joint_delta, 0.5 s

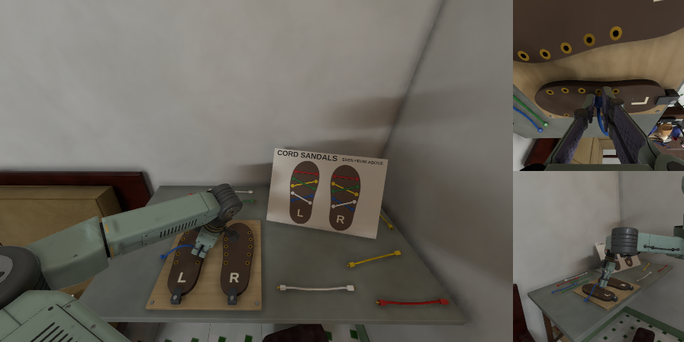R joints -78 103 96 125 102 94 47, 617 214 59, 5 42 -91, -100 7 -2, 12. Torso joints 619. Base. Camera 245 6 609, 84 6 -54, 7 -100 0

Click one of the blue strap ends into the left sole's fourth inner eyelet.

R510497506504502501486488 B500500500
